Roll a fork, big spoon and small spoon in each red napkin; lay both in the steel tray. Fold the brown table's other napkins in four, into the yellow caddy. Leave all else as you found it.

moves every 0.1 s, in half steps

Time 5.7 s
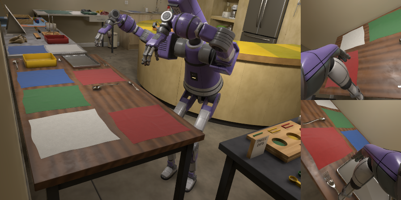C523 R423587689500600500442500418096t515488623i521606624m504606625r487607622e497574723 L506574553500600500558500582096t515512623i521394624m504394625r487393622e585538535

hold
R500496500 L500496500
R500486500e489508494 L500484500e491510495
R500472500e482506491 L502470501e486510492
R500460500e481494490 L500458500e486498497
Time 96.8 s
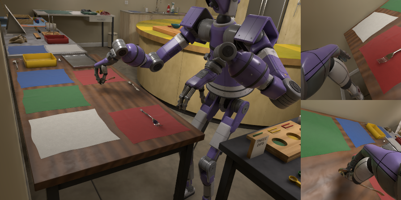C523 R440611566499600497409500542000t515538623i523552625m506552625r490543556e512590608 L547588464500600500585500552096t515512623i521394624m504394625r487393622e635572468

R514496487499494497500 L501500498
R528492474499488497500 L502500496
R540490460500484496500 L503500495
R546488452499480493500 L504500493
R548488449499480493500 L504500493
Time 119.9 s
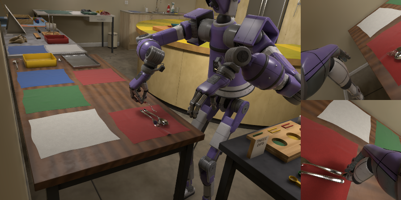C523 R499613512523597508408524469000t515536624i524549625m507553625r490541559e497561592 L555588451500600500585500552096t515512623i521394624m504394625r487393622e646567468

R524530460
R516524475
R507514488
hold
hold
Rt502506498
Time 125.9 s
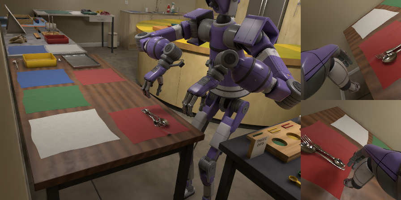C523 R512607523503600501413503451036t515521624i524572625m507572625r490540566e495560601 L549595463500600500585500552054t515488624i521419626m504419625r488419622e640574470

R508508502499498502500 L486526534t500501500i500501500m500501500r500506500
R508508502499498502500 L486526531t500493499i500505499m500502499r500504500
R508510502499498502500 L487528529t499500500i500503500m500503500r500502500
R508512502499498502500 L488530527t500496500i500504500
R508512502499498502500 L488530527t500496500i500502500m500501500
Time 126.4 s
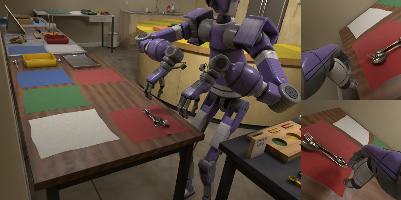C523 R514609523501600501414501449036t515521624i524572625m507572625r490540566e496562601 L546602471500600500585500552040t515482624i521427625m504426625r488427622e637580473

R508512502 L488530526t501484497i500508498m500503499
R506512501499498502500 L489530524t500499500i500501500m500501500
R505516503 L489534524i500498501
R505520503 L491534520i500496501
R505524503 L492536519
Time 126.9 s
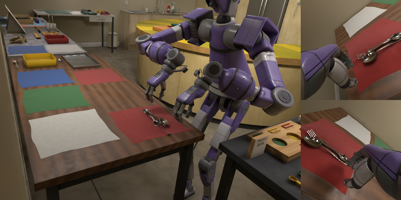C523 R515613524500600500414500448036t515521624i524572625m507572625r490540566e496564601 L543611478500600500585500552035t515478624i521428626m504428625r488427622e635585476

R504528500e504508500 L492540519
R504528500e503506499 L493540517
R504522502 L493532512
R502516501 L496522507
L498508504
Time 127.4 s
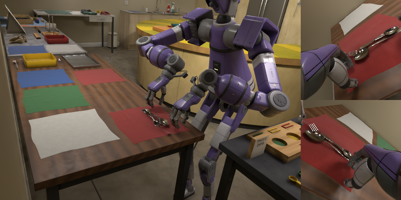C523 R516620524500600500414500448036t515521624i524572625m507572625r490540566e497567602 L541620481500600500585500552036t515479624i521428625m504428625r488427622e634589480

hold
R500500500 L500500500
hold
R499502502 L501502498
R499510502 L500508500
R500516500 L500516500
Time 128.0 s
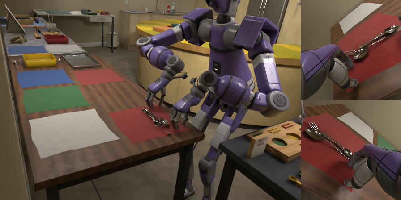C523 R516621524500600500414500448036t515521624i524572625m507572625r490540566e498567602 L541621481500600500585500552036t515479624i521428625m504428625r488427622e634590480

R500514500 L500516500
R500508500 L500510500
R500506500 L500506500
R502508501 L500508500
hold
R500506500m499501500
Ri499501500 L500506500
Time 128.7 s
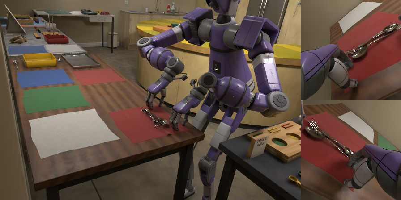C523 R516622524500600500414500448036t515521624i524572625m506572625r490540566e498568602 L541623481500600500585500552036t515479624i521428625m504428625r488427622e635590481

Lt500499500
hold
R500504500 Lt501499500
hold
Rm501501501
Rt501500501i501500501
Lt501499501
Rt501502500i500499500m500498500 Lt500497500i500503500m500503500r500503500
Rt500506500i500494500m500495500 Lt500495500i500505500m500505500r500505500
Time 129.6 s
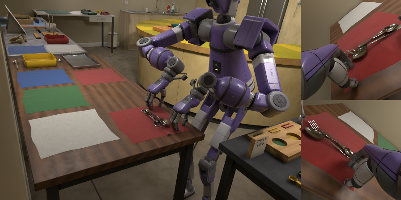C523 R516622524500600500414500448035t515522625i524572626m506572625r490540566e498568602 L541623481500600500585500552034t515478624i521429625m504429625r488429622e635590481

Rm500494500 L500506500t500494500i500505500m500505500r500505500
Rt500506500i500494500m500495500 Li500505500m500505500r500505500
Rt500506500i500493500m500494500 L500504500t500495500i500505500m500505500r500505500
Rt500506500i500493500m500494500 Lt501494500i500505500m500505500r500505500
Rt500506500i500493500m500494500 Lt501494500i500505500m500505500r500505500
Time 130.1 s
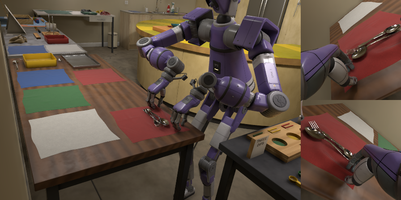C523 R516622524500600500414500448017t514530625i524562626m507562626r490540566e498568602 L541622482500600500585500552020t515473625i521437626m504437625r488437622e635590481

Rt501506499i500493499m500494499 L500506500t501494500i500505500m500505500r500505500
Rt501507499i500493499m500494499 Lt500494500i500506500m500505500r500505500
Ri500493500m500495500 Lt500493500i500506500m500505500r500505500
Rt500504500i500495500m500496500 Lt500493499i500506500m500505500r500505500
Rt500504500i500494499m500496500 L499506497t500492499i500506500m500505500r500505500
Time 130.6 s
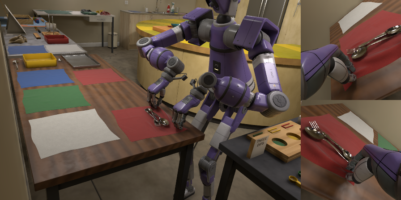C523 R516622524500600500414500448001t515537624i524553626m507554625r490540566e498568602 L541622482500600500585500552005t514465625i521446626m504445625r488445622e635590481

R502506501t500504500i500493498m500495500 Lt501493499i500506499m500505500r500505500
Rt500504500m500495500 Li500507499m500505500r500506500
Rt500505500i499496499m500495500 Lt500495500m500505500r500506500
Rt500504499i498498500m500498499 Lm500505500
Rt500509497i497495499m499496498r500500499 Lt500496499i499503499m500502499
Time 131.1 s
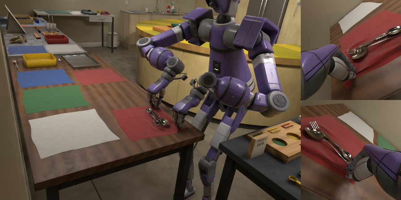C523 R516622524500600500414500448000t515539625i525550626m507551626r490540566e498568602 L541622481500600500585500552000t515462625i521449626m504451626r488453622e635590481

Rt501514495i497493497m499493496r500500497 Lt501491497i499506498m500503498
Ri498492497m499493497 Lt501486495i499509497m500504498
Rr500500497
Rr500500497
L500506500m501503498
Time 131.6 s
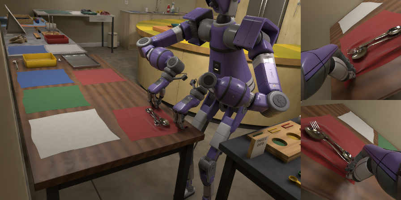C523 R516622524500600500414500448000t515539625i525549625m507550626r490540562e498568602 L541623481500600500585500552000t515460625i521450626m504453625r488453622e635590481

Rr500500497
hold
Rr500501497
hold
Rr500501498 L502508501
Rr500501498
L500506500
